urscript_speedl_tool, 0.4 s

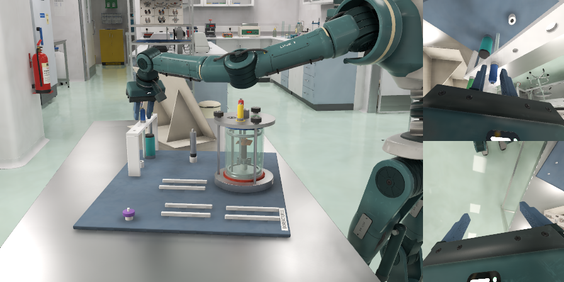R 464 96 1620, 0 100 0, -86 0 -51, 110. L -224 305 1388, -21 88 42, -91 -1 -42, 30. Base. Camera 474, 0 27 96, 100 0 0

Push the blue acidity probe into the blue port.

speedl(in_tool([0.000, 0.000, 0.000, 0.00, 0.00, 0.00]), a=5) # right
rq_move(0) # right
speedl(in_tool([0.000, 0.000, 0.001, 0.01, 0.00, -0.01]), a=5) # left
rq_move(255) # left
set_base([0.000, 0.000, 0.000])
